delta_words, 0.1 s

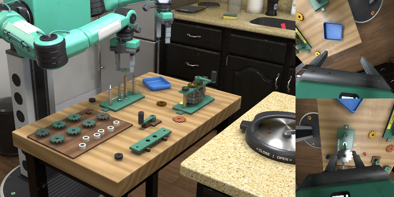R -84 556 1587, 0 100 0, 93 0 -37, 49. L 78 496 1853, 0 100 -2, -31 2 95, 110. Base. Camera 699, 1 40 92, 100 -1 0

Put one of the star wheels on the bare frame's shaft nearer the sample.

R right 1 down 9 tipaway 0 close 8 L right 0 B500500500
